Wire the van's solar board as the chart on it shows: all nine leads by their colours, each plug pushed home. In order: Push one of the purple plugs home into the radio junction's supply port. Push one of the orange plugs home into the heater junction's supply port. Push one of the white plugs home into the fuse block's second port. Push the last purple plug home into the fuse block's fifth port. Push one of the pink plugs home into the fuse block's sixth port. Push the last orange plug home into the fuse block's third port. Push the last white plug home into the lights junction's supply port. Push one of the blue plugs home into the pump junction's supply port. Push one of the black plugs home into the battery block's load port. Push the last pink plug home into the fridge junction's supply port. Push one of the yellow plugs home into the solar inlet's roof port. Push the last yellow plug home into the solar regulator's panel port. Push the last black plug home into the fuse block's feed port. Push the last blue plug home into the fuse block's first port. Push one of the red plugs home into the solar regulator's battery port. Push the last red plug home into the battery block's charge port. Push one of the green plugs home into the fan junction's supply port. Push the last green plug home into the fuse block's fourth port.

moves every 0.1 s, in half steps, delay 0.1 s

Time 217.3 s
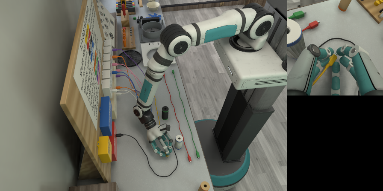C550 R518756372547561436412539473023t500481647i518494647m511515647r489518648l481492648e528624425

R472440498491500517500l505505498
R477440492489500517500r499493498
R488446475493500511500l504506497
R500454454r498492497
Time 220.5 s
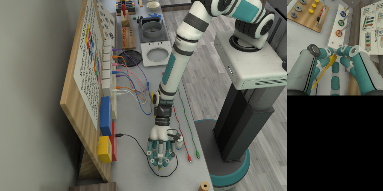C550 R509707337489562422409525532022t500481647i518494647m511515647r489517647l481493647e552576412

R487488517500536500500l509513493
R485488517500538502500r496484494
R483490517500538502500l509514493
R483490517500538500500
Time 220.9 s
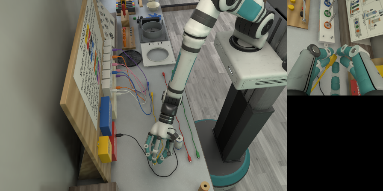C550 R504705341468561428421525556022t500481647i518494647m511515647r489517647l481493647e556572410

R481490516500538500500
R479492516500536502500r496484494
R477490516500536502500
R477490516500538500500r496483494
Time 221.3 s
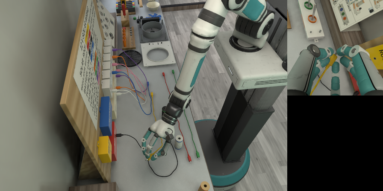C550 R499704345449561440440525576022t500481647i518494647m511515647r489517647l481493647e560571408

R473490516500538500500l509515493
R471492516500538500500r495483493
R467494515500538500500
R463494513502538502500
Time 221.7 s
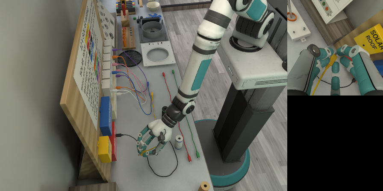C550 R492702348434562457464525590022t500481647i518494647m511515647r489517647l481493647e563570405

R459496513502538502500r495482493
R457500510500536500500
R455500506500534500500l510516492
R457500504500532502500
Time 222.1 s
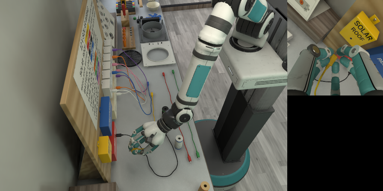C550 R482702351425562477490524596022t500481647i518494647m511515647r489517647l481493647e563574401

R466502503500526502500r495481493
R476502504500518500500
R490498503500510500500
hold
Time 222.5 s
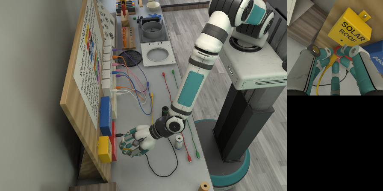C550 R474703352422562492509524597022t500481647i518494647m511515647r489517647l481493647e561579398

R502496502l510517492
Rr495480493
hold
R502498502
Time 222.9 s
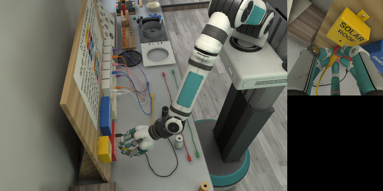C550 R474703352421562493511524596022t500481647i518494647m511515647r489517647l481493647e561579398

R500498502
R486496501500488500500r495480492
R474496500500478500500r495479492
R472498502500484500500l511518492
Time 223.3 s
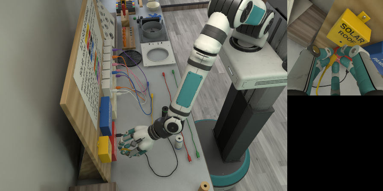C550 R472703351422561490507524597022t500481647i518494647m511515647r489516647l481493647e560579399

R474498500
R480498500r494479491l511518491
R486498501
R490498501
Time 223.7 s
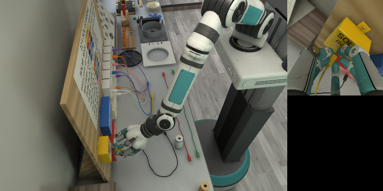C550 R466703351423562485500524597022t500481647i518494647m511515647r489516647l481493647e557580401

R494498503
R494496503
R494494503r494478491l511519490
R494496503498500504500
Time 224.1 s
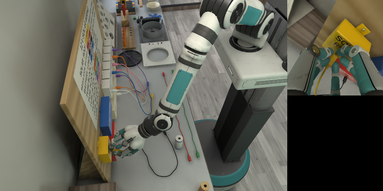C550 R464703351423562485500524597022t500481647i518494647m511515647r489516647l482493647e556581401

R492496503497504510500
R494496503497508518500
R494496501496512524500
R494498501496514528500r496478490l513520490
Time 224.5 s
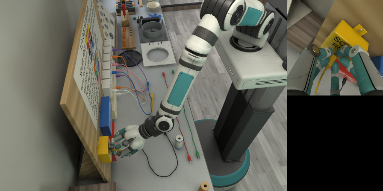C550 R464703351419556486501525597023t500481647i517494646m511515647r488516647l480493647e556583400

R496496502495512530500
R494496501498508520500r497478490
Rr498478490l514520489
hold
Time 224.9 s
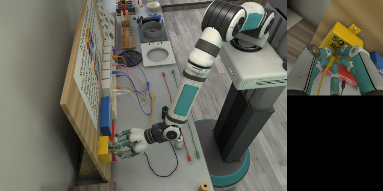C550 R464702351410542492504528596023t500481647i518494647m511515647r487516647l481493647e557589395

hold
Rr499477490l514521489
Rt500501500i499500500m499499500r499485494l510515493
R494496503t500504500i496501500m498497500r500496498l507506498
Rt500501499i498501499m498498499r502495498l504504498
R496498504t500499499i500500499m500500499r501497498l502503498
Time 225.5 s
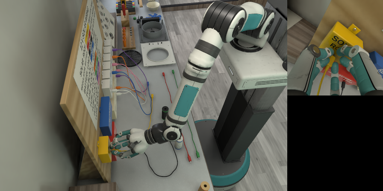C550 R464702351409542492505528596022t500482647i517495647m511515647r487517647l481493647e557589395

R500498504t500493500i506498500m503505500r499500499l496501499
R508498503t500491501i509497501m506508501r496504500l492500501
R516500503500500504500t500492501i509497501r496504500l492500501
R526506504500500506500m504505500r496503500l493500500
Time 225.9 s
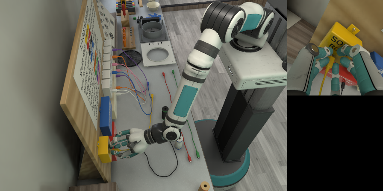C550 R463702351409541493505528596028t500478646i520494646m512517646r487519646l479492646e557589395

R532512505500500506500t500502500i499500500m499499500r500499500l501501500
R528514504499500508500t500507500i493502500m496495500r503495500l506502500
R522514504499500508500t500510500i490503500m494492500r506492500l510503500
R512512503498500506500t500511500i489504500m493490500r507491500l512503500
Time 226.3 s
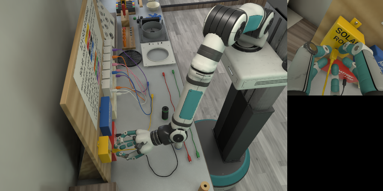C550 R469705352407536492503528596032t500476647i523493647m514519647r485520647l476493647e558591392

R506508502t500506500i494502500m497495500r505494500l506501500
R502506504t500505500i495502500m497495500r503496500l506502500
Rt500503498i496501498m498497498r502498498l503501498
R500496502t500506497i492502496m495493496r504494496l508503496
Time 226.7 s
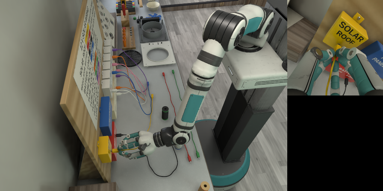C550 R470708352406534492502529596013t500486647i514496647m509512647r491512647l486495647e558594391

R498494500t500501500i499500500m499499500r501498500l502500500
R492492499l500500501
R486490501
R482492500500500500500m501500500r501499500
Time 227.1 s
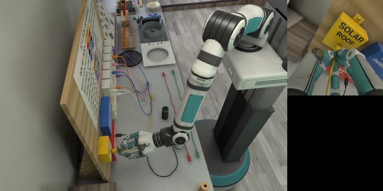C550 R469707352406534492502529596009t500488647i512496647m506510646r492511647l488496647e558594391

R476496498
R474498498m503500501l502500499
R474498500m504500502
R480498500i499500499
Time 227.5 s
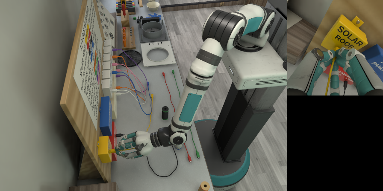C550 R467706351406534492503529596009t500488647i512496647m505510645r491510647l487496647e557595392

R482500498i498501499r502499499
R486502499i495502500m501497502r505496500
R492502499t500499500i501500500m504501502r501500500l500500499
R494502499t500495500i505498499m506504502r499503499l496499500
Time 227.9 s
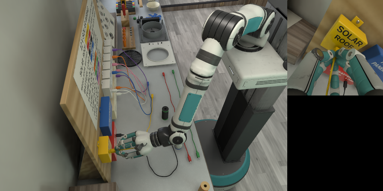C550 R467706352406534492503529596008t500488647i512496647m505510645r491510648l487496647e557595392

R496502502t500491499i509497498m510508501r497507498l492498499
R498500502t500487499i513495498m513512501r495509499l490497500
R504498502t500489500i512496500m514515501r493510500l489496500
R512488503500500498500t500490500i511496500m507511500r493510500l489496500
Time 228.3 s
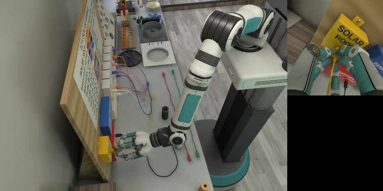C550 R467707351406534492503529596023t500479646i519494646m513516646r489515646l482494646e557595391

R518476503500500494500i507498501m502506500l492497500
R522462506501500490500m499501500r497504500
R524454506501500490500
R518464503
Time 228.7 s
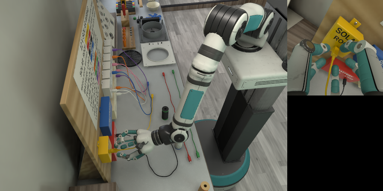C550 R470703352408538492504528596045t500469646i529491646m519526646r483524646l471490646e559588393

hold
hold
hold
R527482518500512498500
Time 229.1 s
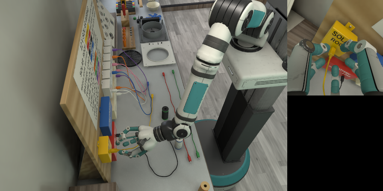C550 R472699352409540492504528596045t500469646i529490646m518525646r482525646l471490646e561584394

R551470536500524496500
R559474557500530496500
R556488577499534494500
R547500590499538494500
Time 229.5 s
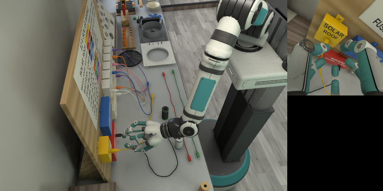C550 R480695359410542505519528594045t500469646i529490646m518525646r482525646l471490646e567578394

R540508598500538496500
R536516599500538496500
R534518599498538496500
R532520599498538496500
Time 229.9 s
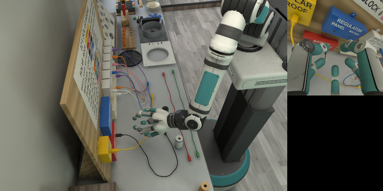C550 R489697380416546529545528585045t500469646i529490646m518525646r482525646l471490646e568575396

R528522599498538496500
R526524597498538496500
R526524595496538496500
R526526593496538496500
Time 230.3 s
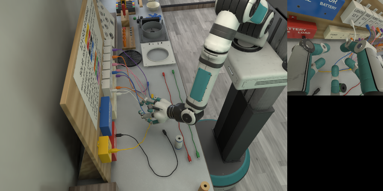C550 R496702402429549550568527569045t500469646i529490646m518525646r482525646l471490646e564576398

R524528592496538496500
R522530592496538496500
R522532592496536496500
R522536594496536496500
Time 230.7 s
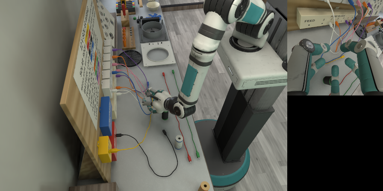C550 R502709423448553567585527545045t500469646i529490646m518525646r482525646l471490646e557578402

R520538594496536498500
R514544594494536498500
R511550589494534498500
R501558582494534498500
